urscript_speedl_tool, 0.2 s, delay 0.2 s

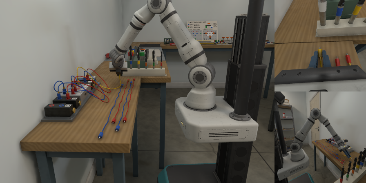R -124 364 1413, -1 67 74, 100 1 0, 13. Base. Camera 411, -1 33 94, 100 2 0

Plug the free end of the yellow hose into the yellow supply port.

speedl(in_tool([0.029, -0.058, -0.157, -0.05, -0.94, 0.51]), a=5)
rq_move(255)
set_base([0.000, 0.000, 0.00])
